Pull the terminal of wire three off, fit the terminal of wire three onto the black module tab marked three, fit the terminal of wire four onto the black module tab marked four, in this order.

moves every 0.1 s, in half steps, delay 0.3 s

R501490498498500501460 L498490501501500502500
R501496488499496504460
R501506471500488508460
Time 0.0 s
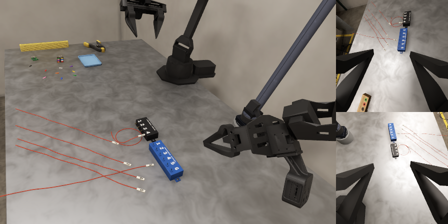C535 R489557433516578440409489461066 L532575331441569541575528561066

R502522447502472515462
R499538425507456520500
R503550410512436524500
R507560403516420527500
R510564399517410527500
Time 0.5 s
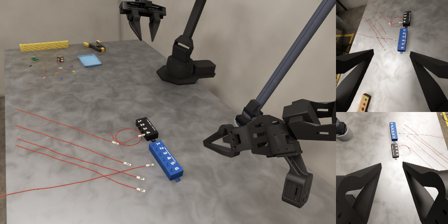C535 R489560429518580443413486453034 L532575331441569541575528561066

R510568401518404526500
R509568403518402526500
R509566405519400524500
R509566403517400521500
R510568401518400519500
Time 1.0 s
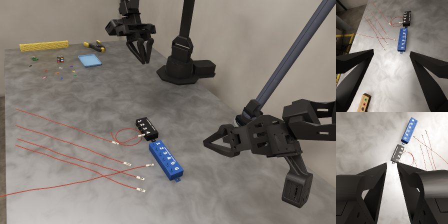C535 R490573411529590466454482413018 L532575331441569541575528561066

R508574399516404517500
R506578400517408513500
R506582406514424510500
R506582417511444507500
R505572433505466505500
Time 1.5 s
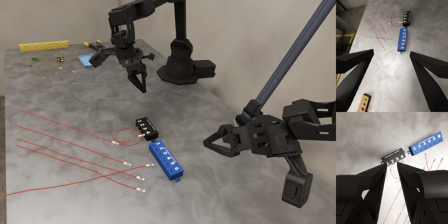C535 R491588393529596498521492403018 L532575331441569541575528561066

R503560449499482504500
R501538465
R500518477
hold
hold
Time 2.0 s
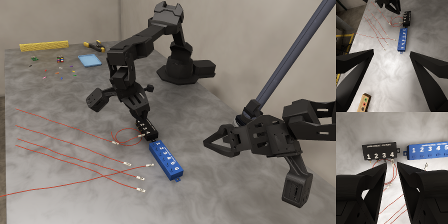C535 R492604380524596514550500413018 L532575331441569541575528561066

hold
R500486492
R498484493491498504500
R497488495488498507500
R499522502492496506500
R501546504496498507500
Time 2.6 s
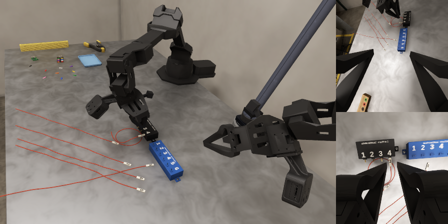C535 R492607379524596514551500414018 L532575331441569541575528561066

R502540501497498505500
R501526498
R501512498
hold
hold
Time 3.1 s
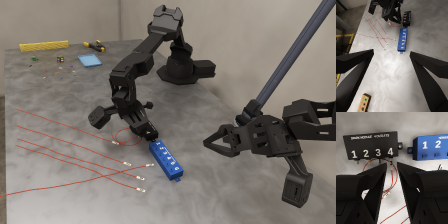C535 R491617380521597513551501414018 L532575331441569541575528561066

hold
hold
R502496499498498499482
hold
hold
R501494496
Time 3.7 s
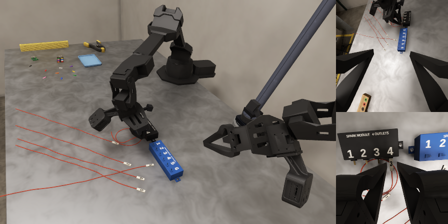C535 R491619380521597513551500414018 L532575331441569541575528561066

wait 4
R493488496498502501500
R482484497495502503500
R472478497495504505500
R461474498492506506500
R453470498
R444466500490508508500
R442466499
hold
R442466499
hold
hold
R436464499489508510500
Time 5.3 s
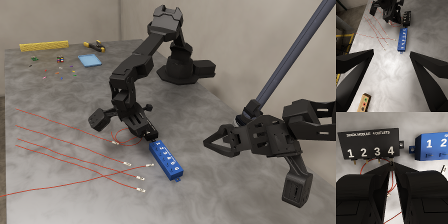C535 R491619380521597513552500414005 L532575331441569541575528561066

R432462500
hold
R432462500491508512500
hold
hold
R427462501491510512500
R423462500
R423460500490510514500
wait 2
R427462503
hold
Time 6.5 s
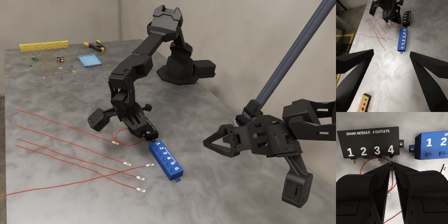C535 R490619380521597512552500414005 L532575331441569541575528561066

hold
hold
hold
R506472491495494497500
R518480494496490491500
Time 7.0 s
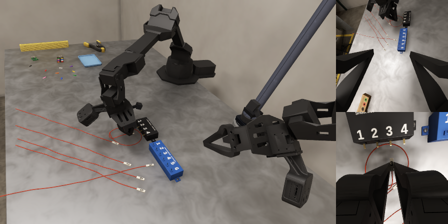C535 R482619382518598511548502412005 L532575331441569541575528561066

R520468493494490492500
R517456492490494497500
R513454491
hold
hold
hold
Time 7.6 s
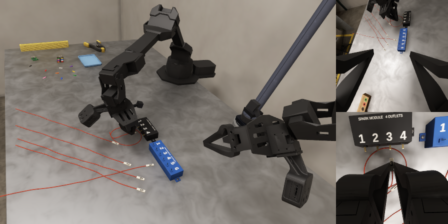C535 R484618382521597512551499414005 L532575331441569541575528561066

hold
R500450492
R502450494
R503450497490498506500
R503450497
hold
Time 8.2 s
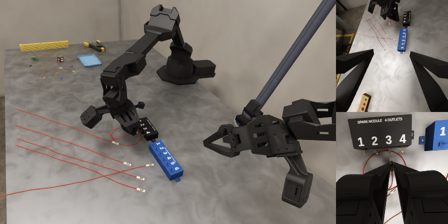C535 R485619382522597513552500414005 L532575331441569541575528561066

hold
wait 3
R501448490
R503448490
R505448491
R506448491
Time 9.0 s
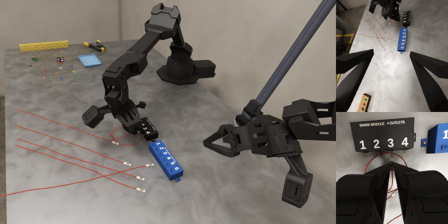C535 R486619383521597513552501415005 L532575331441569541575528561066

R506448491
R506448493
R510450492
R517452490489498501500
hold
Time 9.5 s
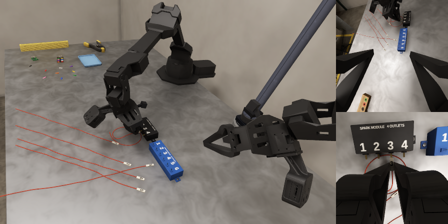C535 R487619383521597513552501415005 L532575331441569541575528561066

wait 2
R523456490492496500500
R532458490492496498500
R542460491494494498500
R550464491495494497500
R560466491495492495500
R567468491498492493500
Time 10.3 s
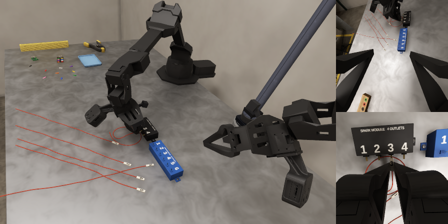C535 R487619384520597513552500415005 L532575331441569541575528561066

R567470491
R567470491
hold
R559468489
R544468491495494497500
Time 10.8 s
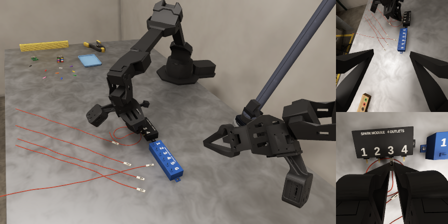C535 R488619384520597514552501415005 L532575331441569541575528561066

R523466492494496498500
R504466493491498502500
R489466493491500504500
R492468492
R498470491493500502500
R500470492
hold
hold
R500470492493500502513
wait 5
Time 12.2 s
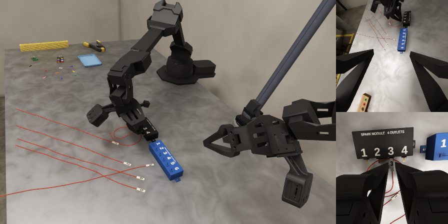C535 R488619384520597513552501415016 L532575331441569541575528561066

R492464485495502503500
R484458473495504505500
R488450443488512515500
R498454415479520525500
R521464392469528537500
R543476377465532545500
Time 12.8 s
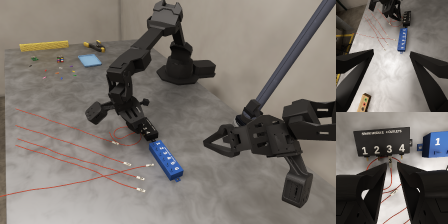C535 R487616383519597512551500414018 L532575331441569541575528561066

R559492379468530541500
R566502391475522531500
R559506412484512521500
R547506432
R528500456
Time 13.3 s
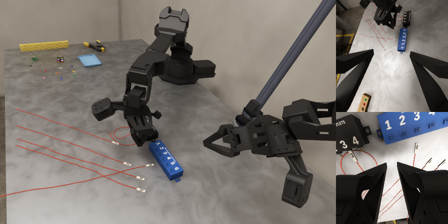C535 R492613364496600495532497405018 L532575331441569541575528561066

R515494475
R506488487496500501500
hold
hold
R499472489489500501500
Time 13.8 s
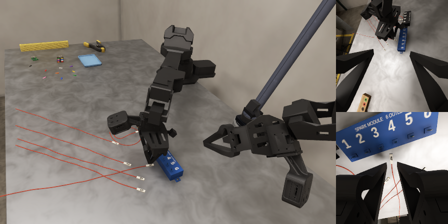C535 R499617354490599492530496405018 L532575331441569541575528561066

R497468487485502502500
R498494491489502501500
R500506494494502500500
R500496494
hold
hold
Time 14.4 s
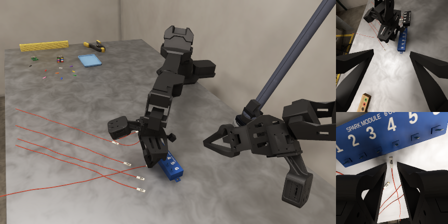C535 R499621354490599492529495404019 L532575331441569541575528561066

R499498496496500501480
hold
hold
hold
hold
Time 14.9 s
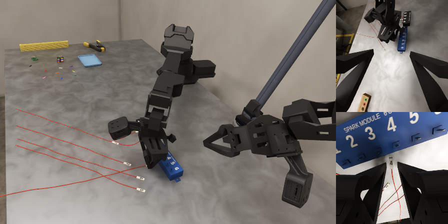C535 R499621354490599491529494404017 L532575331441569541575528561066

hold
hold
hold
R494454500494500500500
R486418507487496501500
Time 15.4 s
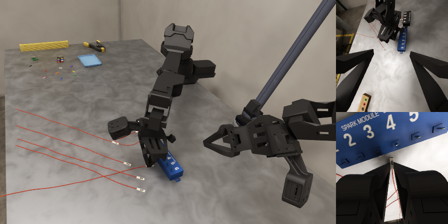C535 R499621354489599490529493405005 L532575331441569541575528561066

R468408527491488502500
R450404547493478502500
R436410562497470503500
R429428572499468504500
R434440576499472504500
R444446572497480505500
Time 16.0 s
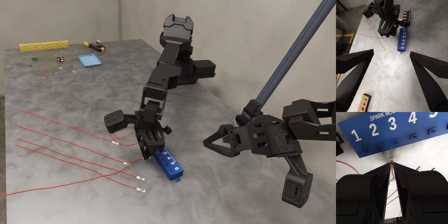C535 R495618359490599491537496407005 L532575331441569541575528561066

R469448554
R493448533491496504500
R506448516
R511448505
R509448498
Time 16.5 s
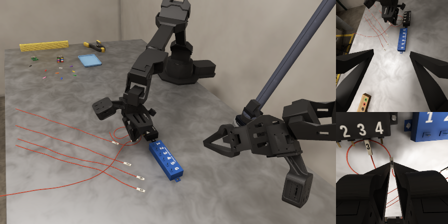C535 R485617374491599495551501414005 L532575331441569541575528561066

hold
hold
hold
hold
hold
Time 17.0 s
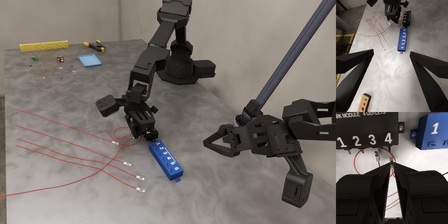C535 R487617377491599496551501414005 L532575331441569541575528561066

hold
R503448490
R505448491
R506448493
R506448493
hold
R502448492
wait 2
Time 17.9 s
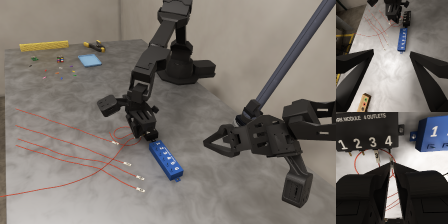C535 R488617377491599496551501414005 L532575331441569541575528561066

hold
R502450492
R505450495489500501500
R505450495
R505450495
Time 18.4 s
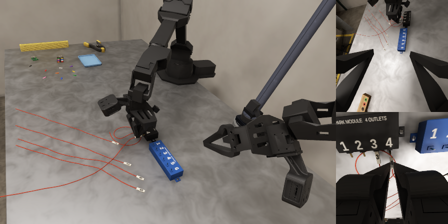C535 R488617378491599496551501414005 L532575331441569541575528561066

R506452493
R508452494
R513452491489498501500
R517452492
hold
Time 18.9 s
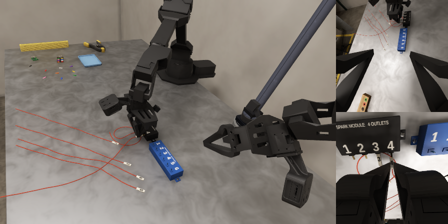C535 R489617379491600496551501414005 L532575331441569541575528561066

hold
R515452490
hold
hold
R525456492492496498500
R533460492
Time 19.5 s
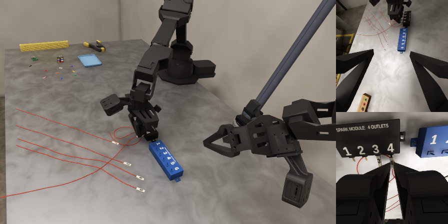C535 R489617379491599496551501414005 L532575331441569541575528561066

R543464495495496497500
R553468496495494495500
R561470496
R569474498498492493500
hold
R566474495
hold
R562474494
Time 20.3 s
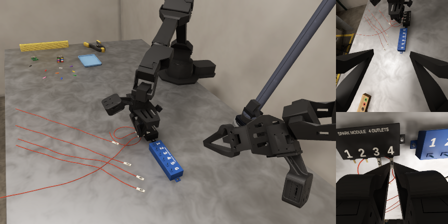C535 R490617379491600496551501414005 L532575331441569541575528561066

R545472493495494495500
R524470494494496498500
R502466492494500500500
R486464492493502502500
R489466493493500502500
R496468493
R498470493494500500500
hold
hold
R510470492494498500500
R522472494496498499500
R537472493497496497500
R550474493497494495500
R564476492498492493500
R576476493498492491500
R578476494
hold
hold
R574476493
R556472492498494493500
R533470492495496497500
R508466494494498500500
R489464493493500502500
R491466494
R498468493
R500470494494500500500
hold
hold
R516472494494498498500
R532474496497496497500
R547476496497494495500
R563478496498492493500
R577480498499490489500
R592482498501490488500
R594482498
R596482499
hold
R589482499
R567478497500492492500
R540474496497494495500
R512470495496498499500
R489466495493500502500
R491468494
R497468495494500500500
R498470493
hold
hold
R500470494496500501513
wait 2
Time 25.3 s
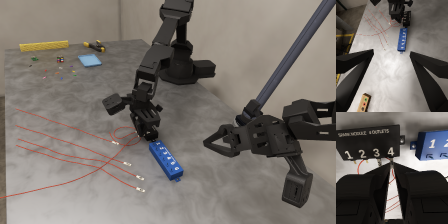C535 R490617379491599495551501414005 L532575331441569541575528561066

R498470491
R499454489491498502500
R502426486487498503500
R504396486
R506366487
R507350489
